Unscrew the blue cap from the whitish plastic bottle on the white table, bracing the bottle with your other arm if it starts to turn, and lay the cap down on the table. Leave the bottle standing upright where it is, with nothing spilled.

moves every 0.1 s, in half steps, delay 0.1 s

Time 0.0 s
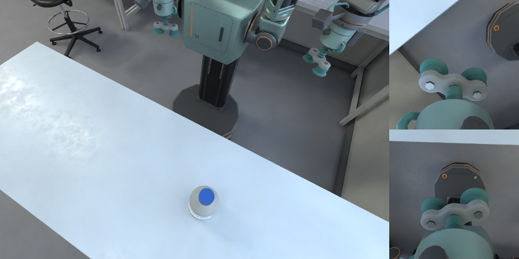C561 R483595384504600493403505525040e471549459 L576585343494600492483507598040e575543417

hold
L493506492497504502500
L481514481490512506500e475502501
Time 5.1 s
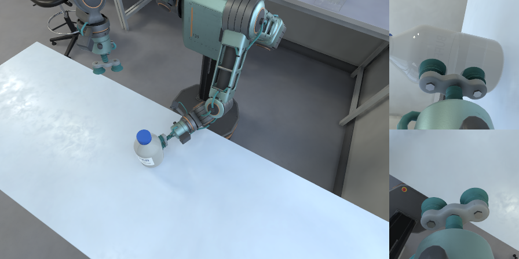C561 R442607354498598483406492466040e462562442 L475655323420509440507600505000e535580380

R455546448508474505500 L418500577500512500500
R466544455507474503500 L420498576501512502500e499502498
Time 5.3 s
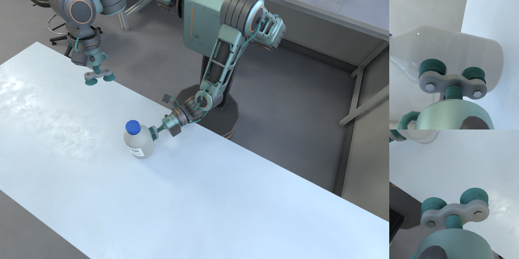C561 R436611348497599485410491457040e462569434 L467655331418509443508600504000e534578382

R478538464505474504500 L422498573501510502500e502508492
R490526476502480503500 L434502561501508502500e492510498
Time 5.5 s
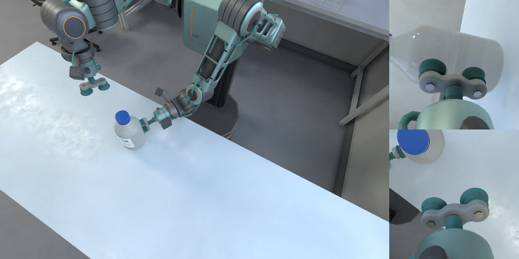C561 R433616344498599488415492449040e461577428 L458655339416509446508600505000e534578383

R496516486501488502500 L447508551500508500500
L464512538
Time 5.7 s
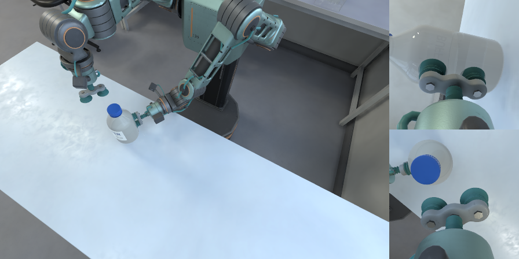C561 R432618342497599489418491443040e460582424 L452656345415509448508600504000e533580382

R500502500500498500500 L478514522
L490510511
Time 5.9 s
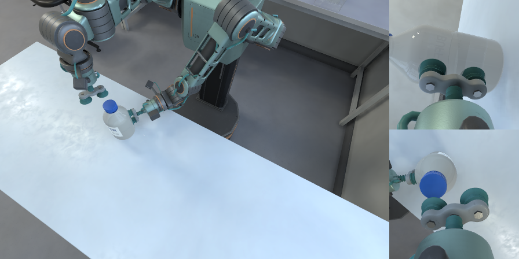C561 R432619341497599489419491442040e460583424 L448657348414509450508600504000e531581382

L498502504501502502500
hold
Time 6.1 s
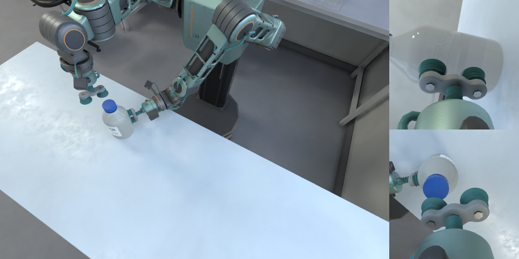C561 R432619341497599489419491442040e460583424 L448658349414508449508600504000e530583382

R498500501
hold
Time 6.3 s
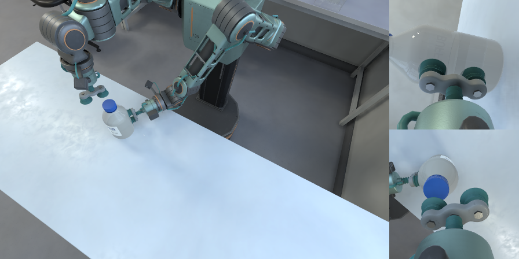C561 R432619341497599489419491442040e460583424 L448658349414509450508600504000e530582382

hold
R503518493507500500460
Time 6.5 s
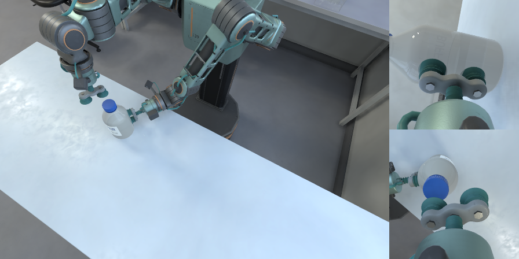C561 R432619341497599489419491442040e460583424 L448658349414509450508600504000e530582382

R504536488513500499500 L500500500
R505550490512500500500
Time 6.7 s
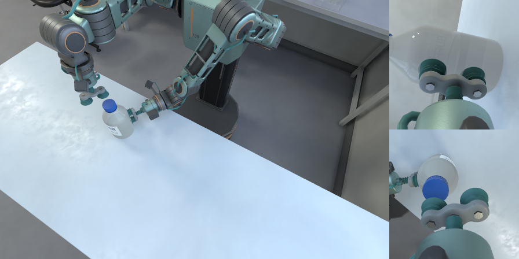C561 R433621341497600492419493441040e460585422 L448658349414509450508600504000e530582382

R502548496504500500500
R501532502
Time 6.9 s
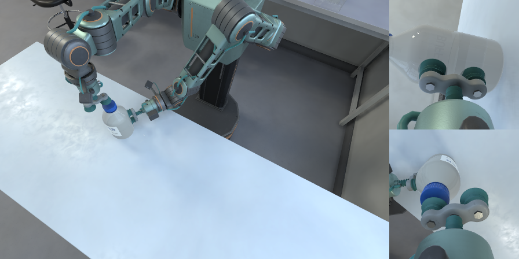C561 R433626339497600496419495441000e460591419 L448658349414508450507600504000e530582382

R499520503498500501500
R499516498495500510500
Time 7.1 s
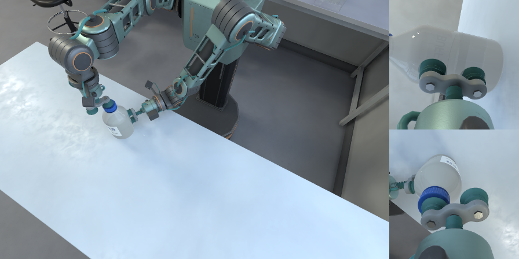C561 R433629340498600495419495441000e460590419 L448658349414508450507600504000e530583382

R497518495487500522500
R496528493484500528500 L498498497
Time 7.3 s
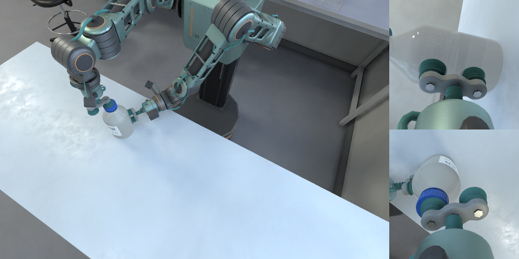C561 R433630340494600494419492442000e461589420 L448658349414508450507600503000e530583383

R495544491486500527500
R497560490489500521500 L499498494
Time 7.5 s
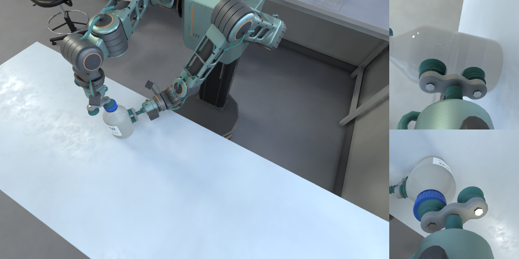C561 R433630340486598489420482442000e463585422 L448658349414507450507600502000e529583383

R497566488493498516500 L498498492
R502558487496484512500
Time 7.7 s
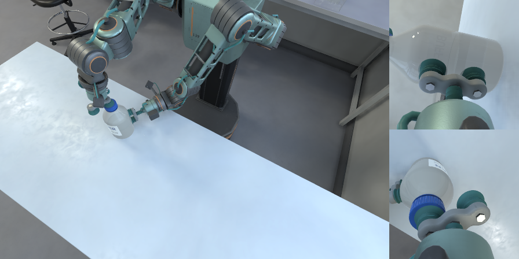C561 R432633339482598487421478443000e463583423 L448658349414507450507600502000e529583383

R504556484495470510500
R504556484495460510500
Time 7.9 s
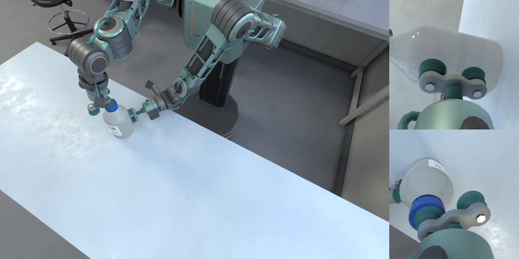C561 R432633339483598486424478439000e463584423 L448658350414507450507600502000e529584382

R504556484495456510500
R506556482494454509500
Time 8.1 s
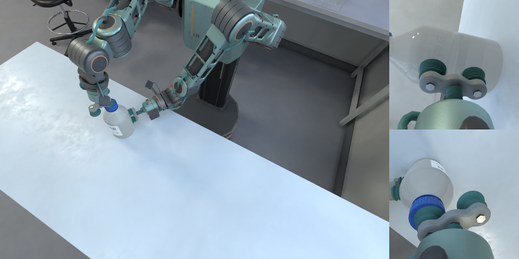C561 R433633338485597484432478430000e463583423 L448658350414507449507600502000e529584382

R507556484492454507500
R505556485492454507500
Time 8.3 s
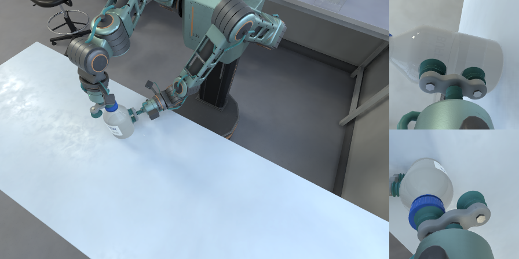C561 R434633338487597482443478421000e462582424 L448658350414507449507600502000e529584382

R506554487491456505500
R505542490493458504500
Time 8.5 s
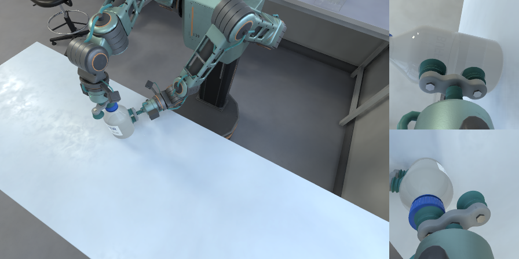C561 R435633337490597480455477413000e461581425 L448658350414507449507600502000e529584382

R506530491494458501500 L498498492
R506516494494460501500 L496498493
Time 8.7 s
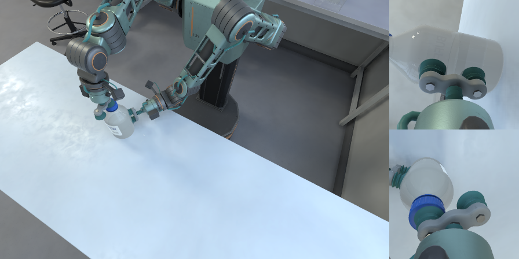C561 R436633337493598480468479408000e460580425 L448658350414507450507600502000e529583382

R506504494494462501500 L497498495
R502502496494476501500
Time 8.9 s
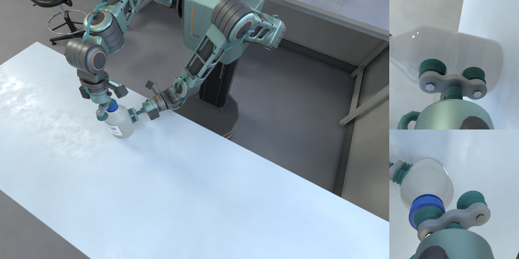C561 R437633336496598479481479404000e459580426 L448658349414507450507600502000e529583383

L498498497
hold
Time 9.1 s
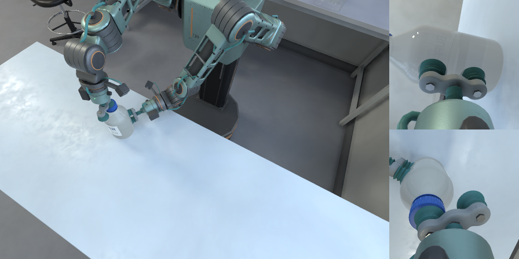C561 R437632336497598479487479403000e458580426 L448658349414508450507600503000e530583383

hold
R505500501500476500500
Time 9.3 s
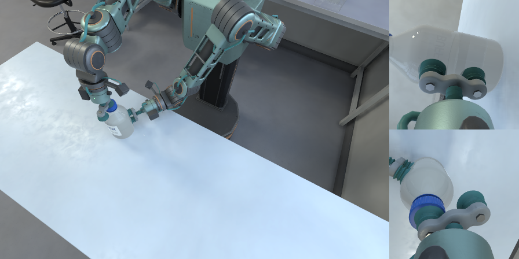C561 R437632336497598479488479403000e458580426 L448658349414508450507600503000e530583383

R511498503505452501500
R518500506509422504500
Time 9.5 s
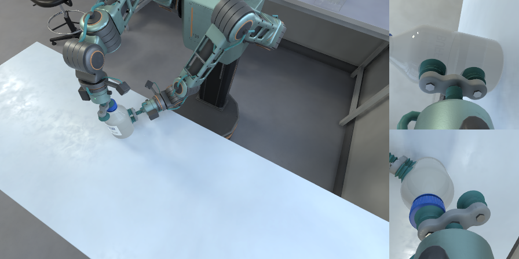C561 R438632336499598482498482402000e458580426 L448658349414508450507600503000e530583383

R520500509512402504500 L501500497
R518500515514390508500 L501500497
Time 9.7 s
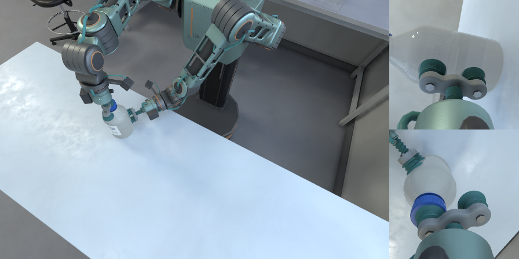C561 R440632337502599487527487405000e458582425 L447658349413508450507600503000e530582383

R514500520515388510500
R512500521509388506500
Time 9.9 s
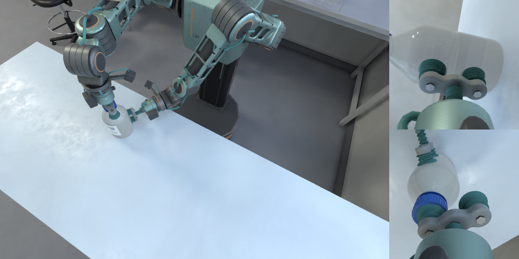C561 R442632338503600495562494421000e458585423 L447658349413508451508600503000e530582383

R509498523503388501500
R505498523498388497500e480494510
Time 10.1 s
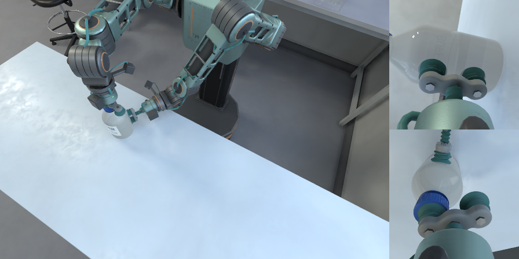C561 R444632340501600499587499451000e459586422 L447658349414508451508600503000e530582383

R501498525498388497500
R496500524500388496500
